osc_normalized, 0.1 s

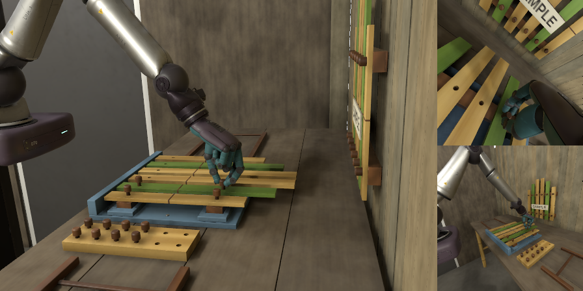R 626 -32 66, -6 -4 -100, 100 -6 -6, 7, tips 15 34 124, 23 55 125, 6 58 125, -10 43 56, -22 42 51. Base. Camera 837 -834 362, -25 93 -26, 97 25 -5

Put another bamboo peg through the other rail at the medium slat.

[0.000, 0.000, 0.000, 0.000, 0.000, 0.000, 0.84, 0.000, -0.023, 0.003, 0.000, 0.016, 0.003, 0.000, 0.013, 0.003, 0.000, 0.000, 0.000, 0.000, 0.000, 0.000, 0.000, 0.000, 0.000]
